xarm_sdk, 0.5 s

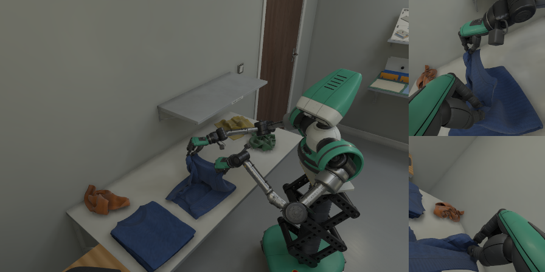R 711 -164 197, 58 5 -82, 79 22 57, 0, tips 17 39 125, 16 54 126, 6 45 63, -10 43 56, -22 42 51. L 532 6 200, -3 -24 -97, -80 58 -12, 0, tips 14 -39 125, 16 -54 126, 6 -45 63, -10 -43 56, -22 -42 51. Base. Camera 675 1199 1170, -3 -85 -53, -100 5 -2
right.set_servo_cartesian([711.5, -163.6, 197.4, 145.0, 4.9, 101.9])
right.set_gripper_position(0)
right.move_thumb(16.7, 38.7, 125.1)
right.move_index(16.1, 54.5, 126.4)
right.move_middle(6.5, 45.2, 62.6)
right.move_ring(-10.1, 43.1, 55.9)
right.move_little(-21.7, 41.5, 50.7)
left.set_servo_cartesian([532.1, 6.0, 199.8, -173.1, -12.2, -127.5])
left.set_gripper_position(0)
left.move_thumb(13.7, -39.0, 125.4)
left.move_index(16.3, -54.0, 126.3)
left.move_middle(6.4, -44.8, 62.9)
left.move_ring(-10.0, -43.2, 55.8)
left.move_little(-21.7, -41.7, 51.0)
base.move(0.0, 0.0, 0.0)

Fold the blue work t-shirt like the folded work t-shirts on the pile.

right.set_servo_cartesian([692.7, -182.7, 197.6, 145.1, 4.9, 101.9])
right.move_thumb(18.6, 67.3, 112.4)
right.move_index(21.9, 24.8, 112.6)
right.move_middle(6.5, 44.9, 63.2)
right.move_ring(-10.2, 43.4, 55.7)
right.move_little(-21.2, 41.2, 51.0)
left.set_servo_cartesian([513.3, -13.8, 200.6, -173.1, -12.2, -127.5])
left.set_gripper_position(2)
left.move_thumb(18.3, -69.1, 111.7)
left.move_index(22.1, -23.9, 111.7)
left.move_middle(6.4, -44.6, 62.6)
left.move_ring(-10.2, -43.5, 55.6)
left.move_little(-21.1, -40.9, 51.3)
base.move(17.1, 18.1, 0.1)
